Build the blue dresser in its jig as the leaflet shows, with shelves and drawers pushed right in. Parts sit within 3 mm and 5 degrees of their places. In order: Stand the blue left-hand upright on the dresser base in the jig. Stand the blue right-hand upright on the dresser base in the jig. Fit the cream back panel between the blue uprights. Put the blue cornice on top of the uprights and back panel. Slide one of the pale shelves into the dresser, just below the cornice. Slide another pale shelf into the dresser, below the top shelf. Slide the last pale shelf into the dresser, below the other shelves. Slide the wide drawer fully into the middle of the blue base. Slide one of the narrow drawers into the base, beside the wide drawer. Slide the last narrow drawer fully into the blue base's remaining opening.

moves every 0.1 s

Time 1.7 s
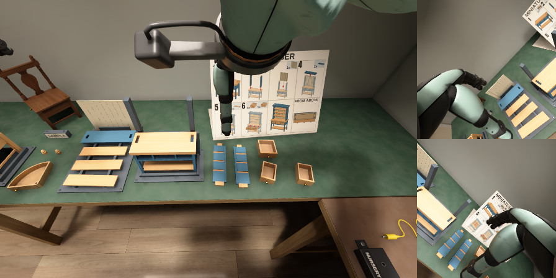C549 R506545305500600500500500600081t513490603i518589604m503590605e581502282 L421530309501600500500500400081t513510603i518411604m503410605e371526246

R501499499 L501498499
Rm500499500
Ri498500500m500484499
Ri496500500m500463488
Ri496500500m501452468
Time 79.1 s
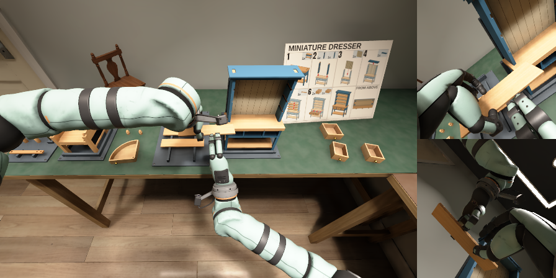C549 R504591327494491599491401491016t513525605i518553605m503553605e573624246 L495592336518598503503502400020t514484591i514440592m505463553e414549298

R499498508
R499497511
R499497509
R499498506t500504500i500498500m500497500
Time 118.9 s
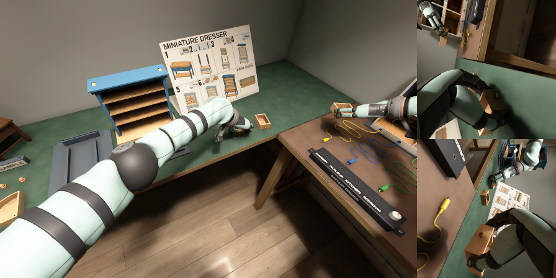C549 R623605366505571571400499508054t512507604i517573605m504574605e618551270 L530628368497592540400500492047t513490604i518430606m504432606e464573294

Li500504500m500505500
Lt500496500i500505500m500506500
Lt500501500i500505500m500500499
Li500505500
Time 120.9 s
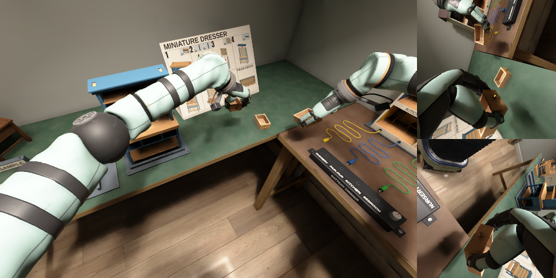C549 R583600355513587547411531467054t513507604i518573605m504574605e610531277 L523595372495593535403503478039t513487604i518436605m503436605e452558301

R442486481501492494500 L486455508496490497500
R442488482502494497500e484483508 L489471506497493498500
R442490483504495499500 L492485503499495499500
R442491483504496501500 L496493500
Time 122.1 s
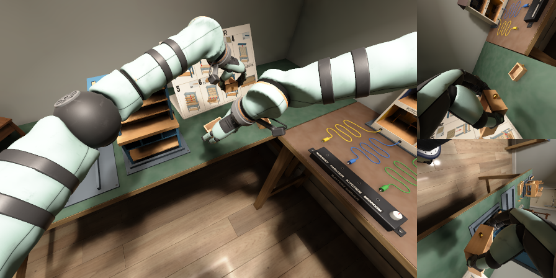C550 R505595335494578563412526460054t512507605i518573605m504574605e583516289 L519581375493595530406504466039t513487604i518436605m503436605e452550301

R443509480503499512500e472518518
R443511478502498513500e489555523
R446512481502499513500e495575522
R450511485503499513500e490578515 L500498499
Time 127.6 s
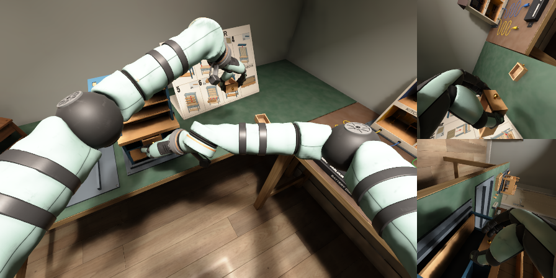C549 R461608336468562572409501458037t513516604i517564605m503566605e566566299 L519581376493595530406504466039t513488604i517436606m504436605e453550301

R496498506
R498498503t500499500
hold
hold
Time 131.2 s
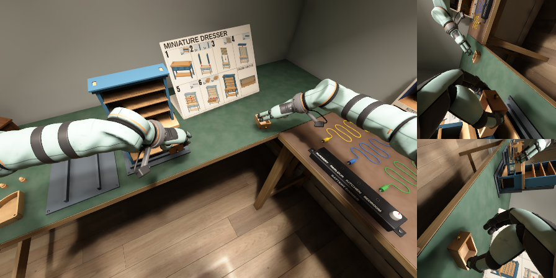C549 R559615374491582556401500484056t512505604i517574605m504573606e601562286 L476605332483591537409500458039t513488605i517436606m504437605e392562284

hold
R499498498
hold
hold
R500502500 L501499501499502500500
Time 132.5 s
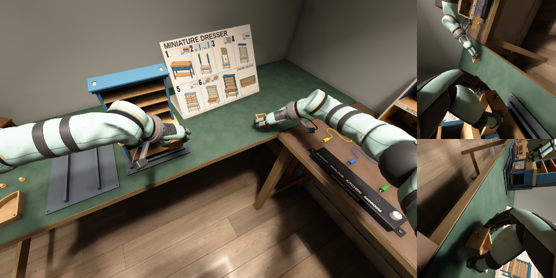C549 R558627378490582556402500483055t512506604i517573605m504573606e592569290 L475605336484592537408500461039t513488605i517436606m504437605e392561284

Rt500506500
Rt500505500i500496500m500495500
R500498498t500504500i500495500m500494499
Rt500504500m500494499
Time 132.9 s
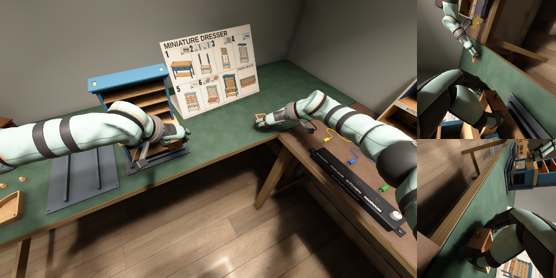C549 R558627378490582556401500483043t513512604i517568605m504567606e592569290 L475605336484592537408500461039t513488605i517436606m504437605e392562284

Rt500499500i500495500m500499500
Ri500495500 L500498499
Rt500501500i500499500m500499500
Rt501509499i500497499m500497499
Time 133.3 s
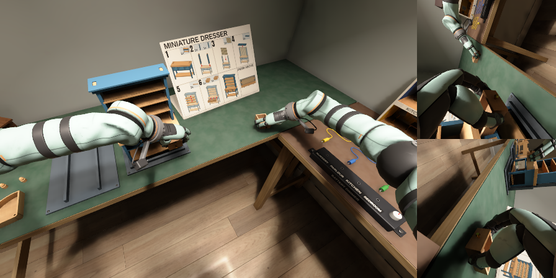C549 R558627378490582556401500483043t512510604i517565606m504566606e592569290 L475605336484592537408500461039t513488605i517436606m504437605e392562284

R500498498t501516498i500494499m500495499
Rt501518497i500490498m500494498
hold
Rt501517497i500489498m500493498
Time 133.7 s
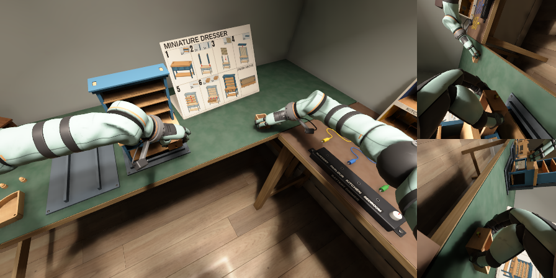C549 R558627378490582556401500483039t513513604i518565605m504565605e592569290 L475605336484592537408500461039t513488605i517436606m504437605e392561284

Rm500493499
L499498500
L498498503
L497499507
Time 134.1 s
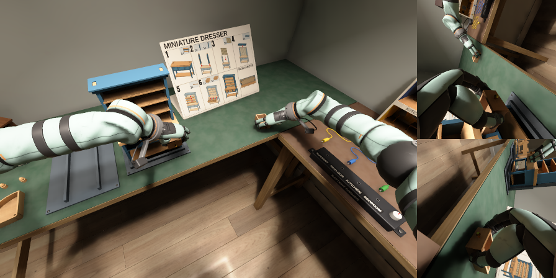C549 R558627378490582556401500483039t513513604i518564605m504565605e592569290 L474605338484592537408500461039t513488605i518436606m504437605e392561284

L495499510499500500500
L494498510
L496498508
L498499505t500491499i500504499m500504499
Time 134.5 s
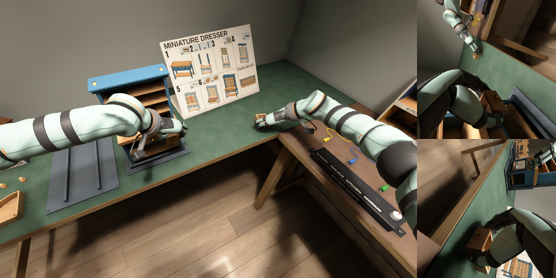C549 R558627378490582556401500483039t513513604i518564605m504565605e592569290 L472605342484592536408499461039t513488605i517436606m504437605e392561284

R500498497 L498499502t501500500i500501500m500501500
Lt500501500i500499500m500499500
Lt500501500i500498500m500498500
L501500495504500502500t500501500i500497500m500497500
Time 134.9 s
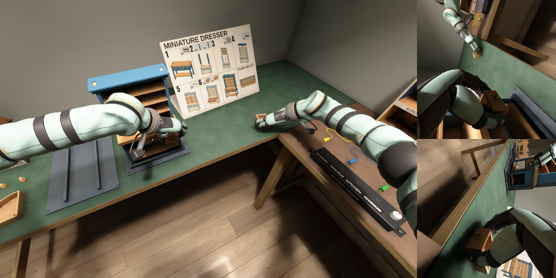C549 R558627378490582556401500483039t513513604i518564605m504565605e592569290 L472605342484592537408499461043t513490605i518434606m504435605e392561284

L503503488510500505500t500502500i500497500m500497500
L504503485513500506500t500499500i500506500m500505500
L503502486512500505500i500506500m500505500
L503503488510500505500
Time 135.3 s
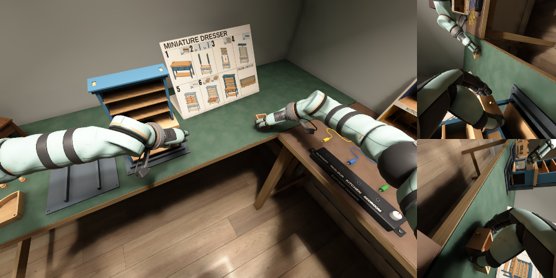C549 R558627378490582556401500483039t513513604i518564605m504565605e592569290 L473607337477582552408499461041t513490605i518438606m504435606e392565283

L502503489510500505500t500497500i500503499m500501500
L501501491507500503500t500491499i500505498m500503499
L500500495503500501500t500485498i500509498m500505499
L500499498t501483497i500510498m500507498
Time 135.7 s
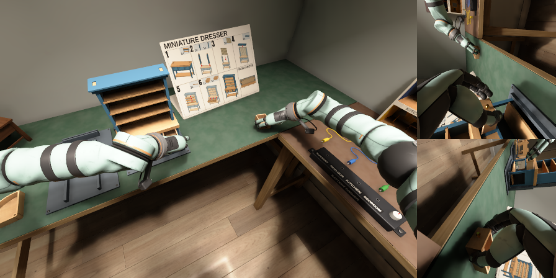C549 R558627378490582556401500483039t513513604i518564605m504565605e592569290 L474608335474577559408499461026t513480604i518445604m504438605e392569282

Lt501486497i500509498m500507499
L500498500t499502502i500496502m500503501
L498498503t499503502i500496502m500499501
L496498507t499507502i500493502m500499501
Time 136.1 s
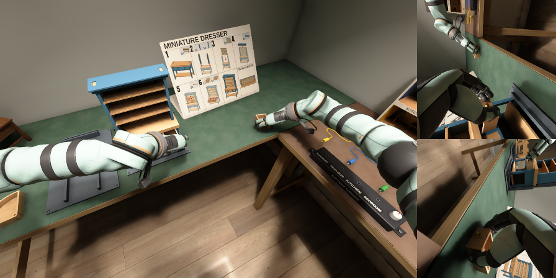C549 R558627378490582556401500483039t513513604i518564605m504565605e592569290 L473607336474577559408499461020t513476604i518445605m504442605e392568282

L493499512
L492499514
L494498512
L496498509
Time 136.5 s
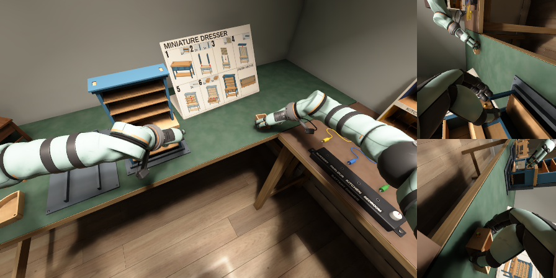C549 R558627378490582556401500483039t513513604i518564605m504565605e592569290 L470607342474577559408499461023t513479604i518443605m504442605e392567282

L497498505
hold
L499499500m499500500
hold
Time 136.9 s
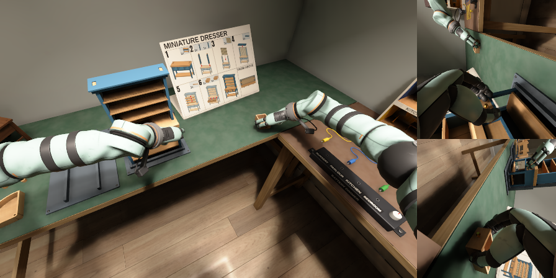C549 R558627378490582556401500483039t513513604i518564605m504565605e592569290 L470607343474577559408499461023t513479604i518443605m504443605e391567282

hold
R499496499 L500499499
R499492498 L500498497
R498485496 L502496493
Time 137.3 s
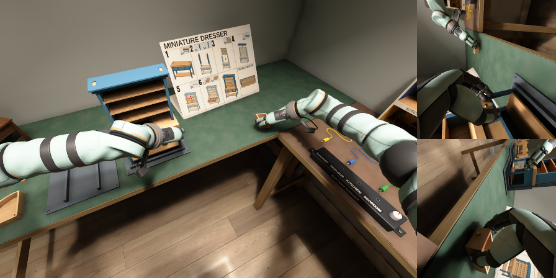C549 R558625378490582556401500483039t513513604i518564605m504565605e593569290 L470607342474577559408499461023t513479604i518443605m503443605e391567282

R494478493501499499500 L505493489
R483478483505495495500 L508482486499498499500
R472482471510490492500 L510470485497495497500
R463487463514485489500 L512457491495492494500e510475513
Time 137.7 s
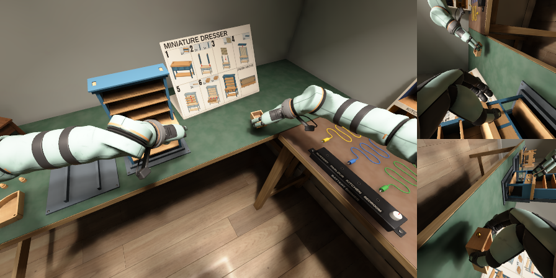C549 R549617370492576564404512473039t513513604i518564605m504565605e602562286 L474598337474579555410501456024t513479604i518443605m503443605e393564284

R457490460516482486500 L513446498492489492500
R453491460516481485500 L515443501489486490500
R451491461515482486500 L516443502488483488500
R451490463512485488500 L515446503488482487500
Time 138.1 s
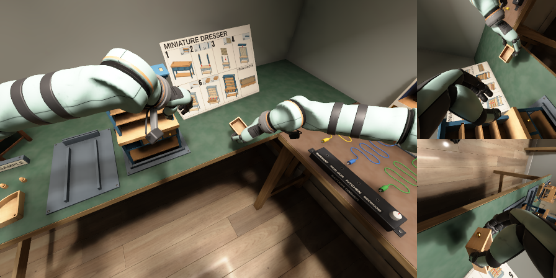C549 R528614354488562578420540455039t513513604i518564605m504565605e603551286 L481574337477591535423505436024t513479604i518443605m503443605e400548291

R450490464508488491500 L514453504488483487500
R448490467504492494500 L509467503491487490500
R447491469500495497500 L505481502494492494500
R447491470496498501500e468500516 L501491501497496497500
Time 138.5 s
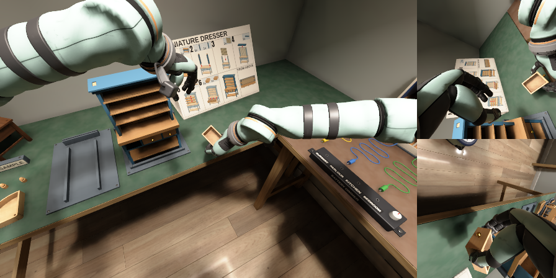C549 R505610340484559579428548449039t513513604i518564605m504565605e592547293 L485562338484597519436505423024t513479604i518443605m503443605e407537294

R446490471493501504500e465502515
R445490472490504506500e463507514
R446491473488506508500e462511512
R446491474487507510500e463515509
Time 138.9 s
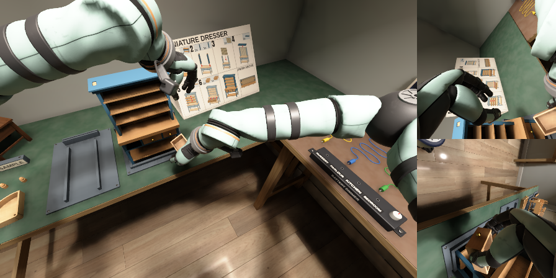C549 R480606328483570570421532448039t513513604i518564605m504565605e577549299 L485562338485597519436505423024t513479604i518443605m503443605e407537293

R446491475485508511500e463518506
R448492477485509512500e463520503
R451493481486509512500e465521501
R460496489489507510500
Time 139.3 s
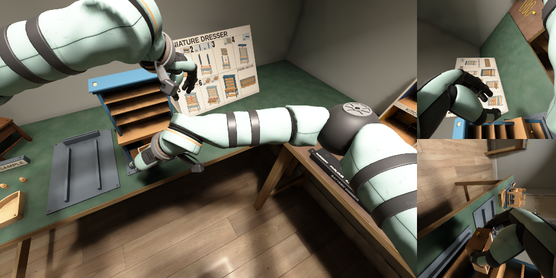C549 R457604319478580555411507455039t513513604i518564605m504565605e560556301 L485562339485597519436505423024t513479604i518443605m503443605e407537294

R470499497493504507500
R482499503496502504500
R492499504
hold
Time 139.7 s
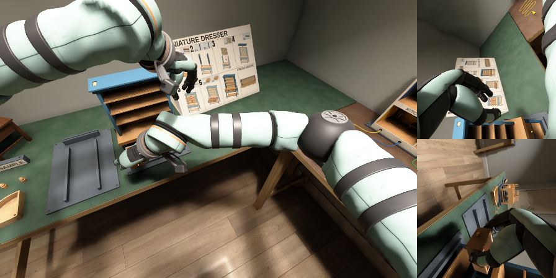C549 R450605320476582551409500458039t513513604i518564605m504565605e553560301 L485562338485597519436505423024t513479604i518443605m503443605e407537293

R501499500501500501500
hold
hold
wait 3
R502499499 L502498498
